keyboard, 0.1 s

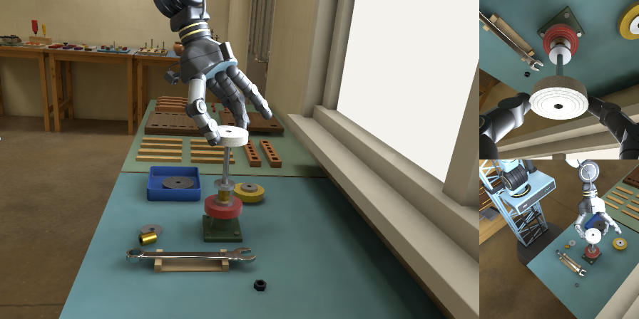R -8 214 756, 39 89 -25, 54 0 84, 69, tips 0 -48 176, 30 113 166, 0 44 178, -30 113 166. Camera 441, 3 34 94, 100 -8 0

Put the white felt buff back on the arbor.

> f2 x15
